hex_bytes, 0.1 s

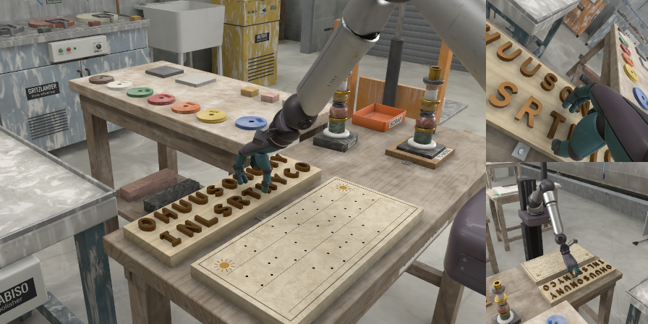R 31 538 1022, 0 100 0, -74 0 67, 54, tips 15 12 124, 24 82 125, 6 82 125, -10 40 66, -22 39 59. Base. Camera 601, 0 43 90, 100 -1 0

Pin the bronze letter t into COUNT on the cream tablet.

8147ED8338008008006EA800800800800800800800800800800800800800800800800800800
